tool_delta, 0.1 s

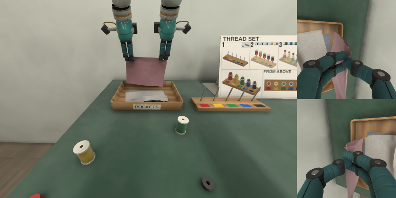R 65 77 487, -1 90 44, 0 44 -90, 0, tips 0 1 141, 12 1 143, -12 4 145. L -82 79 488, 1 90 44, 0 -44 90, 0, tips 0 3 141, 12 -7 145, -12 -6 144. Base. Head 3 32. Camera 259, 0 53 85, 100 0 0

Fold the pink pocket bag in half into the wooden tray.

R501501505500500500501t500514491i500488494m500485492 L498500505t500486492i500515493m500513494 B500500500
